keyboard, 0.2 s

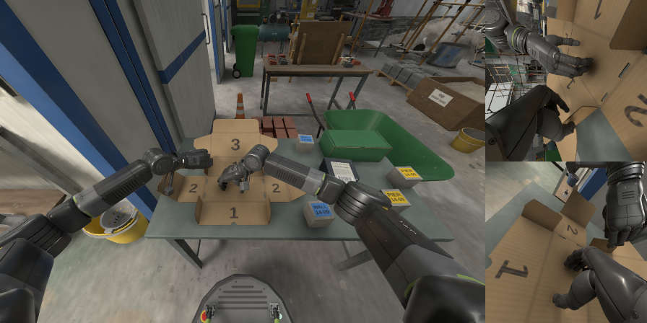R -42 580 381, 7 100 -1, -96 7 26, 62, tips 15 8 124, 20 85 125, 4 85 125, -12 86 122, -27 88 109. L -164 517 477, -3 70 71, -100 0 -4, 11, tips 15 -29 124, 16 -65 126, 6 -44 73, -10 -40 65, -22 -39 60. Base. Head 0 45. Camera 600, 0 73 68, 100 0 0

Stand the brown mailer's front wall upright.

L> r27 s6 x1 middle 0 1 1 ring 0 -1 1
